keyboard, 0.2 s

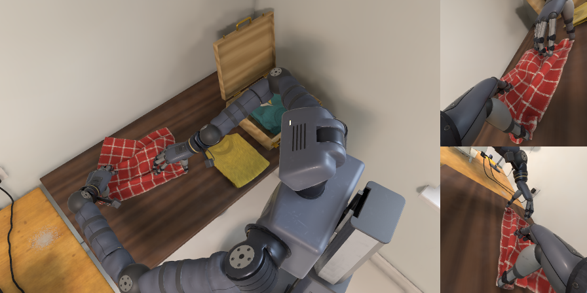R -138 1228 734, -24 97 -6, -94 -25 -23, 96, tips 15 -11 123, 21 104 125, 4 105 125, -13 105 122, -28 103 103. L -351 1228 662, 4 97 24, -13 24 -96, 96, tips 15 10 123, 21 -104 125, 4 -104 126, -13 -105 121, -28 -103 103. Base. Camera 1266, 3 82 57, 100 -4 0

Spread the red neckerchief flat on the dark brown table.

R> d4 f2 s1 L> d4 f2 s1
